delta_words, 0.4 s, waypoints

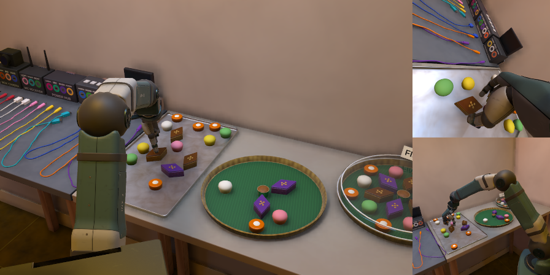R -181 794 1210, 15 98 -10, -13 12 98, 30, tips 15 16 125, 15 78 125, 7 43 74. Base. Camera 849, -2 54 84, 100 3 0

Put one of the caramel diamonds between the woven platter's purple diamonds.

R down 27 away 1 tipaway 0 close 8t500506500i500495500m500500500 B500500500
